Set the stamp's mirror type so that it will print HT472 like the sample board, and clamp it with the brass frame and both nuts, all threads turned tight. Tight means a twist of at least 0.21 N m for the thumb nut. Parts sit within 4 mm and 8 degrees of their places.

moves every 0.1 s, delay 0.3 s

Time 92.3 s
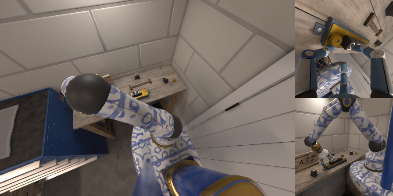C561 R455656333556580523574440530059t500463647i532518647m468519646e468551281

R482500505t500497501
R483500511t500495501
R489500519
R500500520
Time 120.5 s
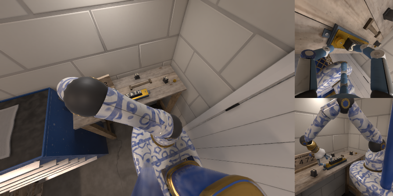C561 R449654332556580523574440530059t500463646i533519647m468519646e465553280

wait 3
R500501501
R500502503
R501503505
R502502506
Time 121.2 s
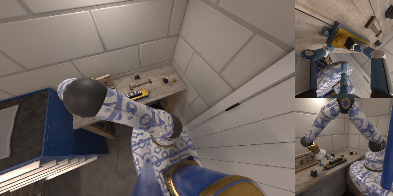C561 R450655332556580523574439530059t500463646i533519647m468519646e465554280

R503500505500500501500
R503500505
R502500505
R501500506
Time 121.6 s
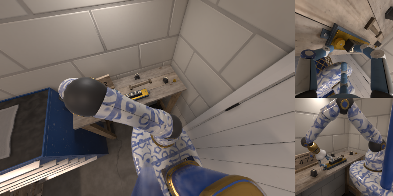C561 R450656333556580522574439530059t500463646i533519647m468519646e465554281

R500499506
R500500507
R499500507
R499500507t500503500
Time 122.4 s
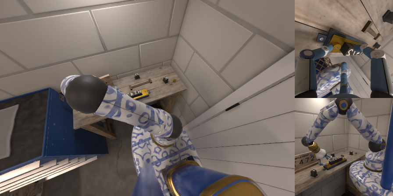C561 R450656338555580522574440530061t500459647i533519647m468519646e464555283

R505500506t500507499
R506500506t500508499
R507500505t500509499
R509500505t500510499
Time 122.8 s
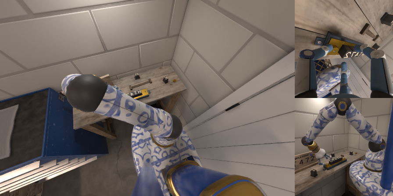C561 R450656340555580522575441530061t500459647i533519647m468519646e464555284

R511500504t500511499
R512500503t500513498
R509500501500500498500t500512498
R507500501t500512498
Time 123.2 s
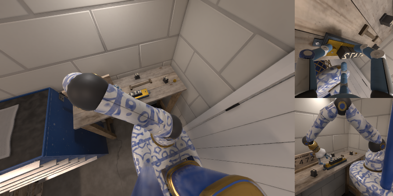C561 R451656342554581522575441530062t500458647i533519647m468519646e465555285

R507500502t500512498
R505500503t500510498
R501500504t500497500
Rt500492501
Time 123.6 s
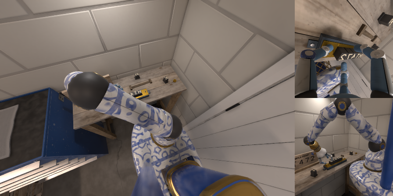C561 R453656344555580523575441529059t500463647i533519647m468519646e465555285

Rt500492501
hold
Rt500500501
R500498500t500506500i495497500m505497500
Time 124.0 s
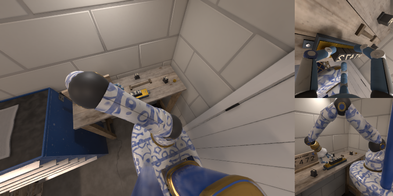C561 R454656345556580522574440530056t500467646i533519647m468519646e464555286

R500495501t500511500i490494500m509494500
R499491501t500505500i490494500m509495500
R498487500t500505500i496497500m504498500
R494487493t500501500
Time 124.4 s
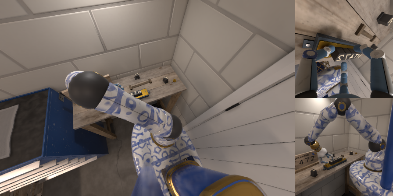C561 R454656345556580523574440530053t500467647i530518647m470517646e464555286

R488490485t500508498i493496497m507496498
R485495480498499502500t500501500i498499500m502499500
R486498481496498505500t500505499i493496498m506496498
R492502487492495511500t500498501i502501501m498501501
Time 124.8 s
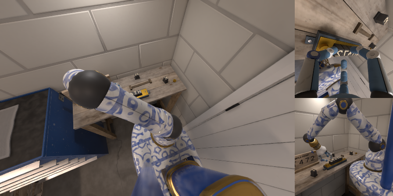C561 R452651343556580523574440530039t500473646i524513647m476514646e466553285

R498506495488492517500m498501501
R503508500486490522500
R504509502485489525500
R504510502487489524500
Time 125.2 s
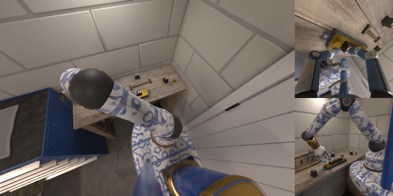C561 R447651337545587519578451538030t500477646i520511645m480512646e469550283

R504511502489490522500
R503512501492493516500
R502513501496497509500
R500512500
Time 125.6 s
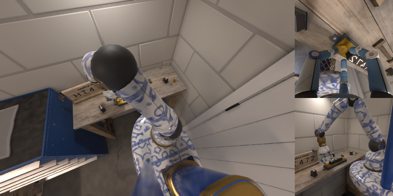C561 R447656337512599505581487557035t500475647i522512646m478513646e483541291

R500510500
R500506500
hold
hold
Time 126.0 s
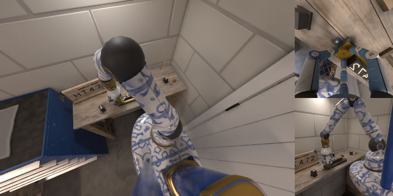C561 R448661337500600500579500561035t500475647i522512646m478513646e488540296

hold
Rt500506500i495498500m505497500
Rt500512500i491495500m510494500
Rt500511500i490495500m510494500
Rt500502498i497498498m504498498
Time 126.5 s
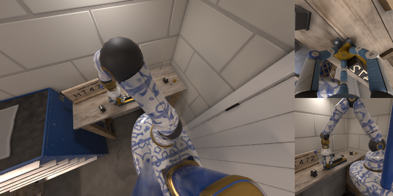C561 R448662337500600500579500561035t500475647i522512646m478513646e487540296

R501500501500499500500t500512492i485491490m516490489
Rt500522486i474485480m527484479
R500500500t500519489i478487485m523487484
Rt500518491i480488488m521488487
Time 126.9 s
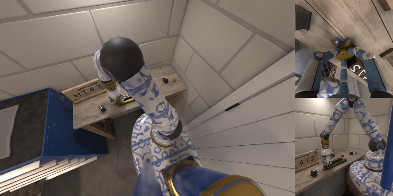C561 R448662337500600500579500561024t500481647i517510647m483510647e487540296

Rt500517491m520487487
hold
R500499500500504500500
R500499500500509500500
R500499500500512500500
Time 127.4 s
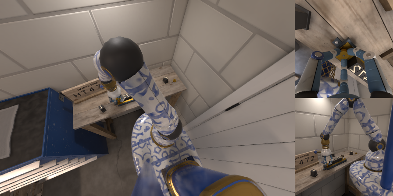C561 R448662337500600500579500562021t500482646i516509645m484510646e487541296

R500499500500513500500t500519490i478488486m521484485
R500499501500513500500t500521488i474487483m523482482
R500499501500513500500t500523487i471486480m525480480
R500499501500514500500t500525485i469486478m526479478
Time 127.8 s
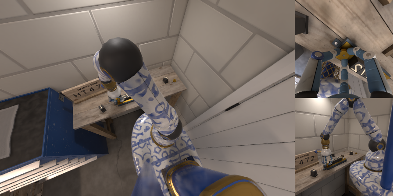C561 R448662337500600500586500551021t500482646i517508645m485511646e486541296

R500499501500514500500i468487478
R500499502501511500500i467488478m525480480
R500499502501508500500
R500499502500506500500
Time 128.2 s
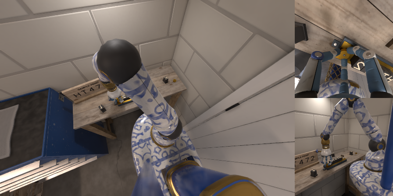C561 R448662336500600500594500534020t500482645i519506645m486509644e485541295

R500500501500500500500t500524486i466490478m524482481
hold
R500500501500499500500i465491477m523481481
hold
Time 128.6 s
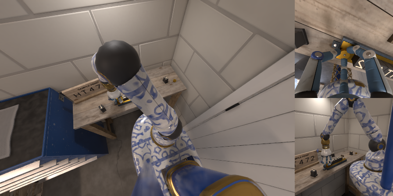C561 R448662336500600500597500525020t500483645i520505645m487509644e485541294

hold
R501499501500500500500t501520489i468491481m521485485
R501498501500498500500t500509496i486496494m509493495
R501497501500496500500t500499500i500500501m500500501
R500496501500494500500t500499500i501500500m499500500
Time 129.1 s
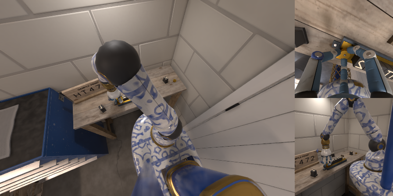C561 R448662336500600500596500528020t500483645i519506645m486508644e485541294

R500494501500491500500t500499499i501501499m499501499
R500491501500489500500t500499499i501501499m499501499
R501484500500489500500t500496500i503503500m497502500
R503478501500490500500t500492501i504505501m493504501
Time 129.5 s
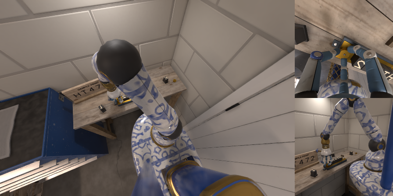C561 R448661336500600500594500535025t500480646i521507646m484509646e486540294

R510476505500491500500t500493501i503506501m493504501
R520479509500491500500t500495501m494503501
R533487516500489500500i501503500
R545495521499486500500
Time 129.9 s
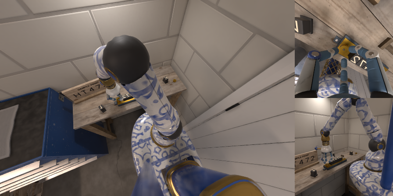C561 R449654337500600500587500549034t500475646i524510646m480512645e490538293

R551499524499484499500t500499500
R553500525500483499500
R553501525500483500500
R553501525500483500500
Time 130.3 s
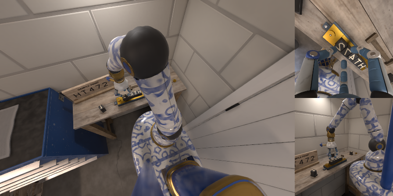C561 R464650344499600500577501564041t500472646i525514646m476514646e500534293

R553501525500483499500
R553501525501483499500
R553501525501483500500
R553501525500483500500
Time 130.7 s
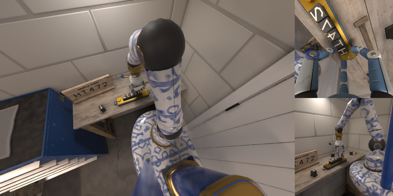C561 R484650353499600500562501579042t500471646i525514646m476514646e507533297

R553501525500482499500
R553501525500482499500
R553501525501483499500
R554501525501483499500
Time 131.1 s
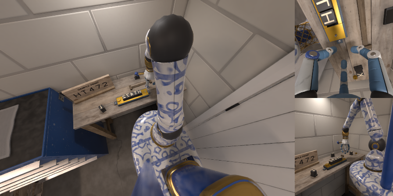C561 R506650363499600500540501591042t500471646i525514646m476514646e512534303

R553501525501483500500
R553501525500483500500
R553501525500483499500
R552502525501483499500
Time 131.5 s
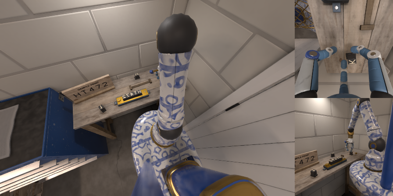C561 R529651374500600500516500599042t500471646i525514646m476514646e518537312

R545504521501485500500
R535507517501489500500
R521509510501493499500
R509508505
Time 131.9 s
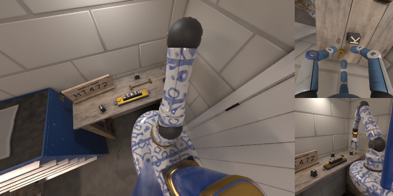C561 R551651384500600499491501600042t500471646i525514646m476514646e527542322

R503505502
R501502500500500500500
hold
hold
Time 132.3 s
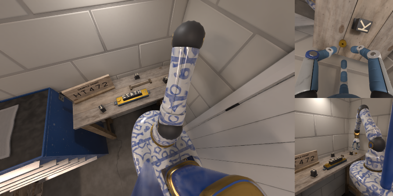C561 R562655389500600500480500598042t500471646i525514646m476514646e532547328

hold
R499505498
R497511496
R497519495
R498523496
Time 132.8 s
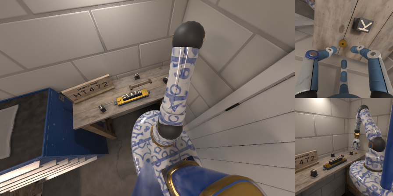C561 R562655389500600500480500598042t500471646i525514646m476514646e533547329

R499524498
R499521499
R500514499
R500508500
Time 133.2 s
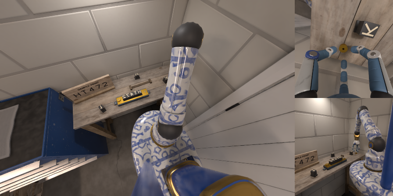C561 R561663387500600499480500598042t500471646i525514646m476514646e533549331

R500503500501500500500
hold
hold
hold
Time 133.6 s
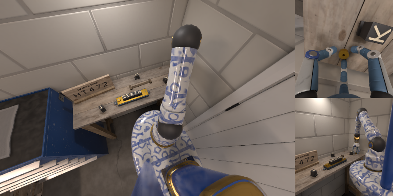C561 R561669387500600499480501598042t500471646i525514646m476514646e534552334

hold
Rt500505500i495498500m504498500
Rt500511500i491495500m509495500
Rt500512500i490495500m509494500
Rt500506500i495497500m504497500
Rt500505498i492496497m507496497
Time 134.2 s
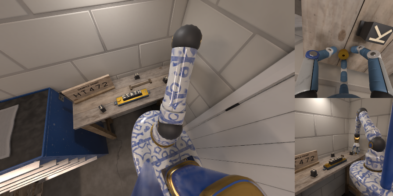C561 R561669387500600500480500598042t500471646i525514646m476514646e534552333

Rt500512494i484491491m516491491
Rt500518490i477486485m524486485
Rm522487486
R500497500
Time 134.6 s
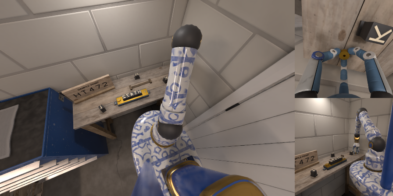C561 R561669387500600500480500598024t500481647i517510647m483510647e534552333

R500491500m521489487
R500482500
R500473500
R497468498500497500500
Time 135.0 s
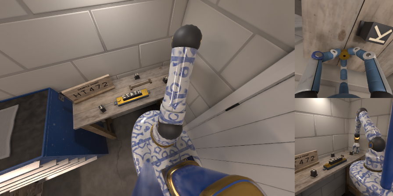C561 R561669387500600500480500598021t500483646i517509646m484509645e534551333

R491469496500492500500
R480476491500483500500
R467485485499471499500
R456492480499462499500
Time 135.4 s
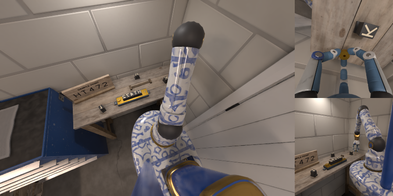C561 R561661387500600500479500598021t500483646i517509646m484509645e532547328

R449496477500456500500
R446498475500454500500
R446499475500453500500
R446499475499453500500
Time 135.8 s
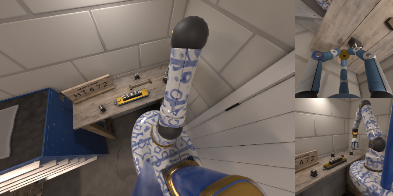C561 R548652381501600500443500582021t500483646i517509646m484509645e529540319

R446499475499453501500
R447499476499454501500
R446499476499454500500
R451501478499458500500
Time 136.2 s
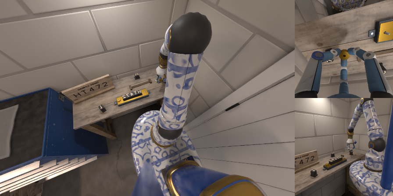C561 R525651371501600501404501527021t500483646i517509646m484509645e524535309

R460505482500466501500
R474509488500477501500
R487510494499488501500
R495508498499496501500
